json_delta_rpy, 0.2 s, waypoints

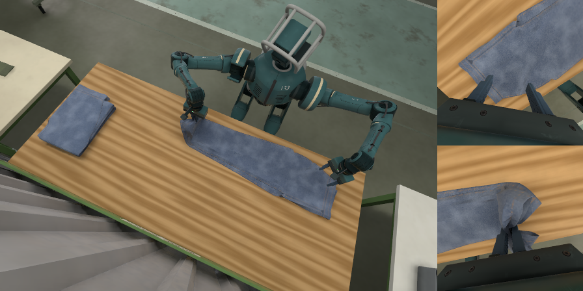R 421 -303 154, 0 -5 -100, 0 -100 5, 10. L 450 397 181, 9 -11 -99, -77 -64 0, 70. Base. Camera 909 -45 1112, -38 -8 -92, -39 92 8

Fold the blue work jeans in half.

{"right": {"position": {"x": 2.1, "y": 51.5, "z": 26.8}, "rotation": {"roll": -7.3, "pitch": 0.0, "yaw": 0.0}, "grip": 0.05}, "left": {"position": {"x": -0.1, "y": 0.2, "z": -0.4}}, "base": {"forward": -0.4, "left": -0.1, "turn_left": 0.0}}
